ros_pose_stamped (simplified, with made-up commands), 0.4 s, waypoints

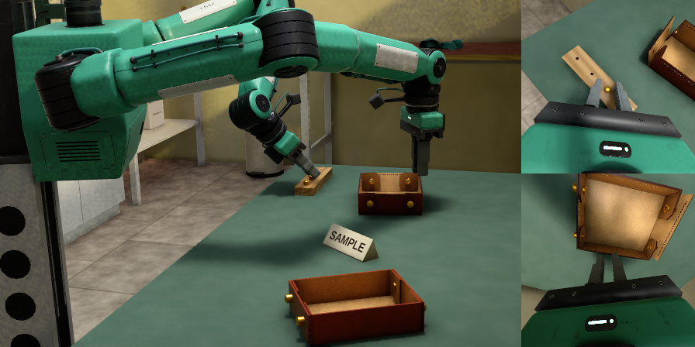R 730 -94 81, -1 0 -100, -20 98 1, 16. L 518 81 39, 63 23 -74, 34 -94 0, 25. Base. Camera 419 -1655 503, -1 97 -26, 100 0 -4
right_pose: {position: {x: 0.7297, y: -0.0936, z: 0.0811}, orientation: {x: 0.099, y: -0.995, z: -0.003, w: 0.004}}
right_gripper: {position: 0.0160}
left_pose: {position: {x: 0.5175, y: 0.0812, z: 0.0389}, orientation: {x: -0.919, y: -0.163, z: -0.355, w: 0.061}}
left_gripper: {position: 0.0251}
base: {forward: 0.0000, left: 0.0000, turn_left: 0.000}

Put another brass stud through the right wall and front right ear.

right_pose: {position: {x: 0.7345, y: -0.0658, z: 0.0800}, orientation: {x: -0.296, y: -0.955, z: 0.000, w: 0.003}}
right_gripper: {position: 0.0193}
left_pose: {position: {x: 0.5171, y: 0.0814, z: 0.0347}, orientation: {x: -0.918, y: -0.163, z: -0.355, w: 0.061}}
base: {forward: 0.0000, left: 0.0001, turn_left: 0.000}
